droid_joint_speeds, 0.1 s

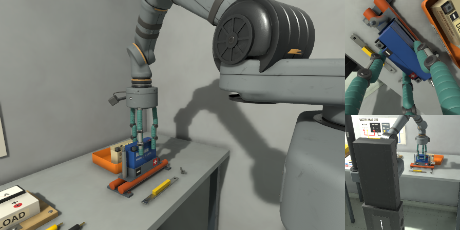R joints -12 36 48 94 -11 45 53, 586 -134 914, -1 1 -100, 100 0 -1, 56. Torso joints 826. Base. Camera 149 357 1167, 54 -82 -21, -84 -55 1

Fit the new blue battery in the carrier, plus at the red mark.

[0.00, 0.00, 0.09, -0.02, 0.03, -0.09, 0.02, 0.63, 0.000, 0.000, 0.000, 0.00]
